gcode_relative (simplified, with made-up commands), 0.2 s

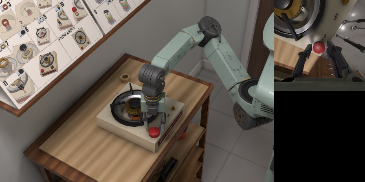R 548 163 120, 0 0 -100, -93 -38 0, 46. Base. Camera 118 968 1172, 38 -62 -69, -88 -47 -7

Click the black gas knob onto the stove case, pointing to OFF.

G91 G1 X14.8 Y-31.8 Z11.0 A0.1 B0.3 C1.2 S39.9
